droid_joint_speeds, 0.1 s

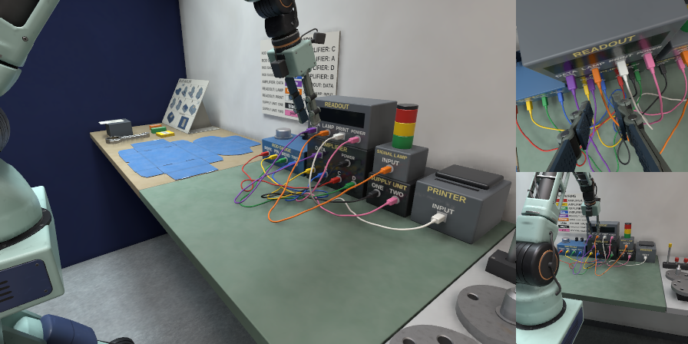R joints 5 30 11 82 -9 45 10, 687 25 218, 39 0 -92, -1 -100 -1, 33. Torso joints 305. Base. Camera 131 -537 355, 54 77 -35, 81 -58 -3

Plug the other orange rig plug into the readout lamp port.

[0.09, -0.38, 0.06, 0.42, 0.11, 0.08, -0.09, 0.76, 0.000, 0.000, 0.000, 0.00]
